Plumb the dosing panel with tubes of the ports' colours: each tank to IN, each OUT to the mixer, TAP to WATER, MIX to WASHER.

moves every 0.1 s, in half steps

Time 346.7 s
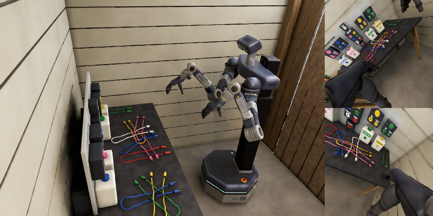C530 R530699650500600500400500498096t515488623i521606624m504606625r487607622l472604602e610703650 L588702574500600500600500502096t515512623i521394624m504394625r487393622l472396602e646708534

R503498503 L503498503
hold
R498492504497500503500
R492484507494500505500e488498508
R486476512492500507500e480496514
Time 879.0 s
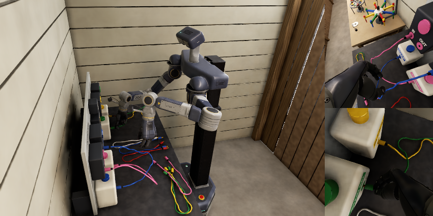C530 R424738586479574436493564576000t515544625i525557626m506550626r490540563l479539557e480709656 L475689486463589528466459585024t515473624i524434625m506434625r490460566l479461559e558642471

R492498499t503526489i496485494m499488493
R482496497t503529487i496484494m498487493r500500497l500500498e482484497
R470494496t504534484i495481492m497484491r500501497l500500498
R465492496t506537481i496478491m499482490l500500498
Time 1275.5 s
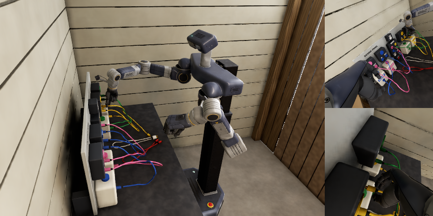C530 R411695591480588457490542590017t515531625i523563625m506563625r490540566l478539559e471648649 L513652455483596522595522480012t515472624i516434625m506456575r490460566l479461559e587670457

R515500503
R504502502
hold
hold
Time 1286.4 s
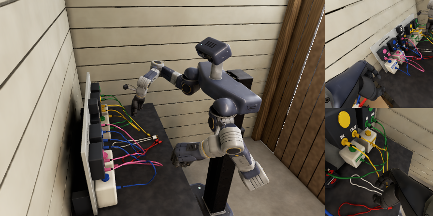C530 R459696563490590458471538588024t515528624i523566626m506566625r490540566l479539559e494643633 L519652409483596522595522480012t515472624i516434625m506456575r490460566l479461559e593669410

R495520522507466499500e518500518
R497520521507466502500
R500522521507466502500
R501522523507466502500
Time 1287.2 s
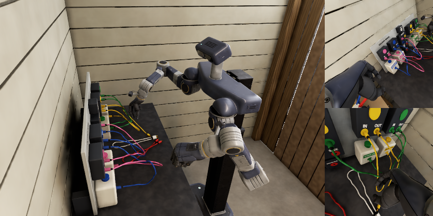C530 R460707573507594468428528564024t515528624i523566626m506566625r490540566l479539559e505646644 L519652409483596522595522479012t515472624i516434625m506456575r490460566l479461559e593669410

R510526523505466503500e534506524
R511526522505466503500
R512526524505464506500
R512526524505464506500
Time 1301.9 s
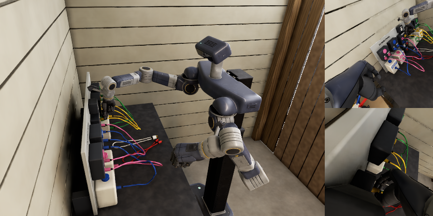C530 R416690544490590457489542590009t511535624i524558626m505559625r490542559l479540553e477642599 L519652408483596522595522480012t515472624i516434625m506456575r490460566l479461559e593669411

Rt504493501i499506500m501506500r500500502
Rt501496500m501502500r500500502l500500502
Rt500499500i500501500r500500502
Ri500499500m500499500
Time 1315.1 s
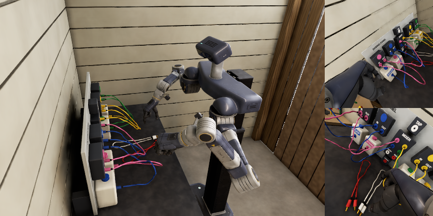C530 R486709566507600493414502449051t515502625i515591626m506543574r490540565l479539559e535657657 L504657430483596522595522480012t515472624i516434625m506456575r490460566l479461559e585674410

R510518499504466507500t500499499i500501499m500500501r501500500l500499500e517496504
R507522499502466506500t500503500i500498500m500500501l500499500
R504522499501464504500t500498499i500502499r500500502l500500501
R503522500501462502500
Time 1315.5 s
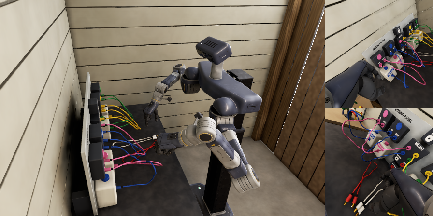C530 R487713566504600496428500430047t515504625i515589626m506543574r491540566l479538559e538657658 L504657430483596522595522480012t515472624i516434625m506456575r490460566l479461559e585673410

R503524500501462502500t500505500i500494500m500500499r499500499l500501500
R504524499501464504500t500503500i500497500m500500501r499500500
R504522499501464504500t500504500i500495500m500501500
R503522500501462502500t500510500i500491500m500500498r500500498l501500499
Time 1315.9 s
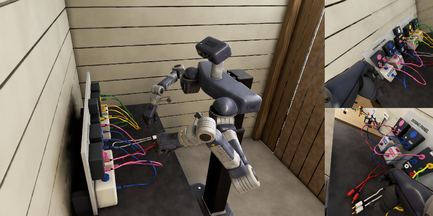C530 R487719566503600498454500411041t515508625i515584625m506544574r490540566l478539559e536658657 L504657430483596522595522480012t515472624i516434625m506456575r490460566l479461559e585673410

R503524500501462502500t499500500i500499500m501500500r500500501l501500501e480510496
R504524499501464504500t500507500i500493500m500500499r501500500l501500500
R504522499501464504500t500500499i500502500m500500501r500500501l500500501
R503524500501462502500t500503500i500497500
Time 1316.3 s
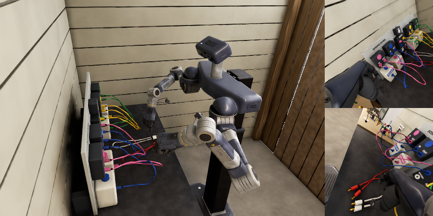C530 R488724565501600499480500402033t515513624i515579626m506544573r490540566l479539559e532661656 L504657430483596522595522479012t515472624i516434625m506456575r490460566l479461559e585673410

R502526499501462502500t500499500m500500501
R500530497500464503500t500505500i500492499m499500500
R499536498500464503500t500503500i500499500m500500501
R496542498501464502500t500508499i500494499m500500499l500500499e462520483
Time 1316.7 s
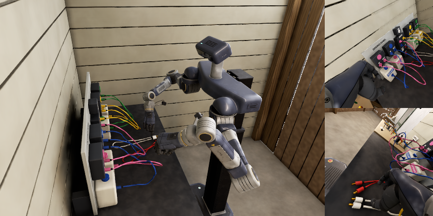C530 R487731565500600500505500400028t515516624i515574625m506544574r490540566l478539559e526667653 L504657430483596522595522480012t515472624i516434625m506456575r490460566l479461559e585673410

R493544498500466500500t500501500i500503500m500500501l501500500
R493538498500472500500t500499500
R499526498500480500500m500500501
R500514500500488500500
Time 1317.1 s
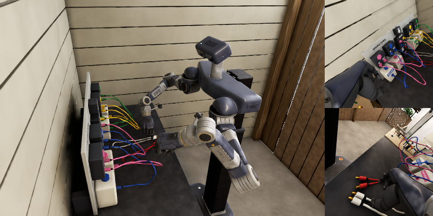C530 R486739564501600500526500403029t515517624i515577625m506544575r490540566l479539559e520672649 L504657430483596522595522480012t515472624i516434625m506456575r490460566l479461559e585673410

hold
hold
hold
R498508501
R496520498501502502500
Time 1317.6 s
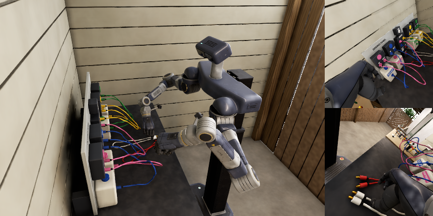C530 R486740564501600500528500404029t515516624i515577625m506544575r490540566l479539559e519673649 L504657430483596522595522480012t515472624i516434625m506456575r490460566l479461559e585673410

R495530497
R495534497500500503500
R499528498
R500520500
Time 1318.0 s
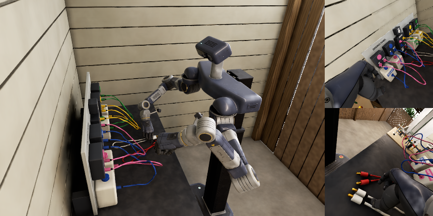C530 R484747564499600500527500404029t515516624i515577625m506544575r490540566l479539559e518676647 L504657430483596522595522480012t515472624i516434625m506456575r490460566l479461559e585673410

R501514502e497504497
R501508507e500498500
R497504515e507498505
R497500524500502500500e511498507
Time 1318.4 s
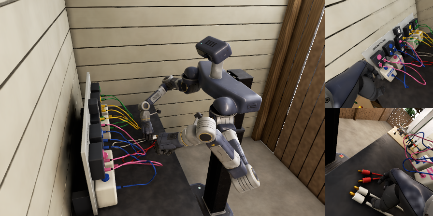C530 R484749565499600500527500404029t515516624i515577625m506544575r490540566l479539559e519677647 L504657430483596522595522480012t515472624i516434625m506456575r490460566l479461559e585673410

R495498528e512496508
R493498529
R495500528
R495500528t500501500
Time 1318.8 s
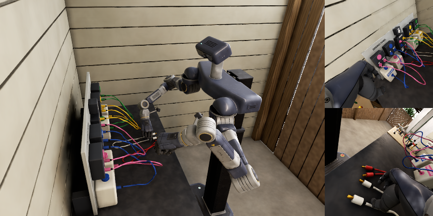C530 R482749571499600500527500404029t515516624i515577625m506544575r490540566l479539559e522676649 L504657430483596522595522480012t515472624i516434625m506456575r490460566l479461559e585673410

R495500525t500507500i500495500m500500499
R498500520500498500500t500504500i500497500
R502500511t500504500i500497500
R504500505500498500500t501511498i501489498m500500498r500501498l500500498
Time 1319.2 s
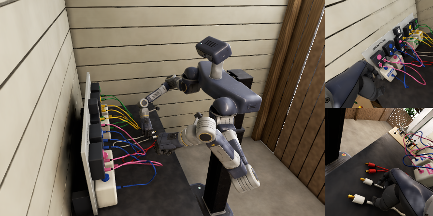C530 R482749575499600500527500404023t515521624i515574625m506544574r490540566l479539559e524676650 L504657430483596522595522480012t515472624i516434625m506456575r490460566l479461559e585673410

R506500498500496500500t502519496i502481496m500500497r500500497
R506500495t502520495i502480495m500500497l501500497
R506498495500498500500t501515496i501486496m500500497r500500497
R507498496500498500500t499491503i498508503m500500503r500500503l500500502
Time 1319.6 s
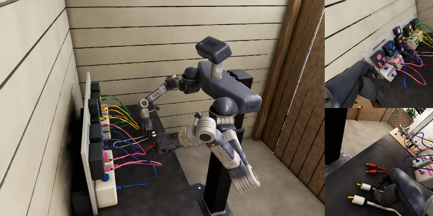C530 R482749574499600500529500404000t517540620i517555621m506544570r490540563l479539556e524676650 L504657430483596522595522480012t515472624i516434625m506456575r490460566l479461559e585673410

R507500496500496500500t499491503i499508503r500500503
R509500495500496500500t500501501i500499501m500500501r500501501l500500501
R508500493t501515495i502485495m500500497r500500497l501500497
R506498495500498500500t499500501i499503501m500500501r500500501l500500501
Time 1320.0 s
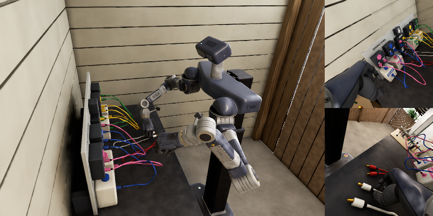C530 R484749573499600500532501405001t516535623i516559623m506543572r490540565l479539558e523676649 L504657430483596522595522480012t515472624i516434625m506456575r490460566l479461559e585673410

R507498496500496500500t499496502i499507502
R510498499500496497500t500504499i500499500m500500501r500500501l500500501
R514500504502498493500t501514495i502487496m500500497r500500497l501500497e490492498
R518500508504498489500t502518493i503483494r500500497l501500497
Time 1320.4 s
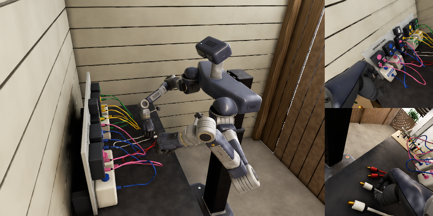C530 R486749573502600501534500406000t516540622i516557623m506543572r490540564l479539558e522676649 L504657430483596522595522480012t515472624i516434625m506456575r490460566l479461559e585673410

R521500509505498488500t499495502i499505502m500500502r500500502l500500502
R521500509505498488500t500503500i500498500m500500502r500500501l500500501
R521500509505496488500t501511496i501490496m500500498r500501498l500501499
R522500510505496485500t501514495i502486495m500500497r500500497
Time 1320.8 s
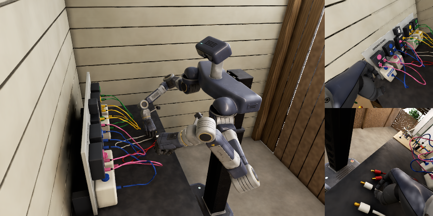C530 R490749574510599504535501406000t516540623i516557624m506543573r490540565l479539558e520674649 L504657430483596522595522480012t515472624i516434625m506456575r490460566l479461559e585673410

R521500509506498482500t501509497i502491497m500500497r500500497l501501498
R518500508509500479500t501505499i501495499m500500497r500500497l501501498
R516502507511500472500t500503499i500497499m500500497l500501498e462492483
R515502508514500467500t500502500i500499500m500500497r500500497l500500498e456498477
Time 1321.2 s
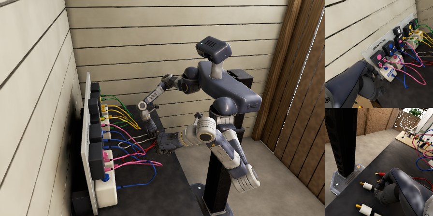C530 R495749577528595511537500407000t516540623i516557624m507544568r490540560l479541555e515673647 L504657430483596522595522480012t515472624i516434625m506456575r490460566l479461559e585673410

R514502507514500467500t500501500m500500497r500501498l500500498e458504473
R515502505512500468500t500500501i500501500m500500499r500501499l500500499
R514502507511500472500m500500501r500501501l500500501
R510502505507500481500t500499500m500500503r500500503l500499502
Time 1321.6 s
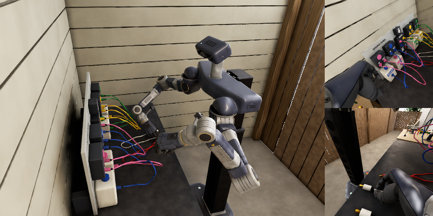C530 R498749578549585520537500407000t515540624i516557624m507544566r490541559l478541553e508675641 L504657430483596522595522480012t515472624i516434625m506456575r490460566l479461559e585673410

R505500503503500492500m500500503l501499503
Ri500501501m500500503r500500503
hold
R501500502500500500500m500500502l500500501
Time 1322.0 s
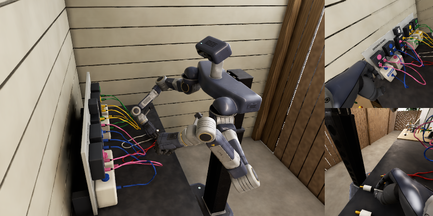C530 R499749579553582521537500407000t515539623i516559625m507544570r490541562l479540556e507675640 L504657430483596522595522480012t515472624i516434625m506456575r490460566l479461559e585673410

Rr500500501l500500501
Rt500499501
Rm500500501
Rr500499501l500500501
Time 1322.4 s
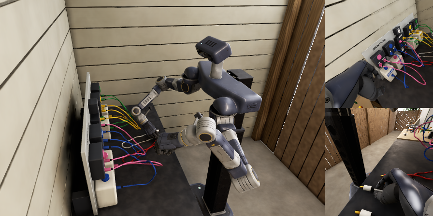C530 R499750579553582521537500407000t515538624i516559625m507543571r491541563l479540557e507675640 L504657430483596522595522480012t515472624i516434625m506456575r490460566l479461559e585673410

Rt500493500i499504500m499500502r499500502l500500502
Rt500490500i499506500m499500502
Rm500500502r500500502
Rl500499501
